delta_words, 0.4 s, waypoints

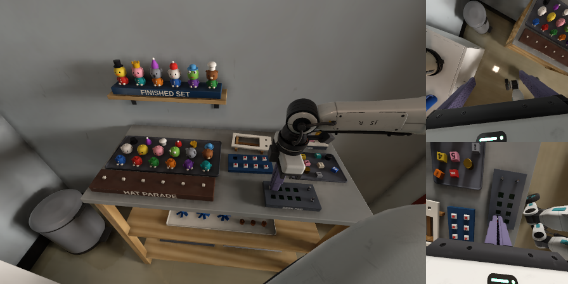R 193 480 332, 0 100 1, -9 1 -100, 3. L -475 206 157, 0 100 0, 88 0 48, 128. Base. Head -29 42. Camera 518, 0 67 74, 100 0 0

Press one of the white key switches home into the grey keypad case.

R down 8 near 1 tipaway 0 close 3 L down 1 away 3 tipaway 0 B500500500
